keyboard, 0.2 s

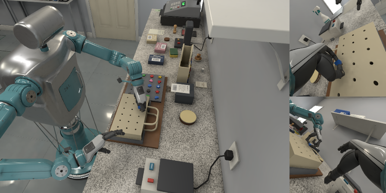R -132 705 408, 65 63 41, 52 -77 37, 96, tips 15 -12 123, 21 106 124, 4 106 125. L -24 763 649, 0 100 0, -42 0 91, 7, tips 18 -31 106, 18 -62 108, 6 -43 66. Base. Camera 859, 0 72 70, 100 0 0

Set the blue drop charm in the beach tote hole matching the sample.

L> s1 e1 x4
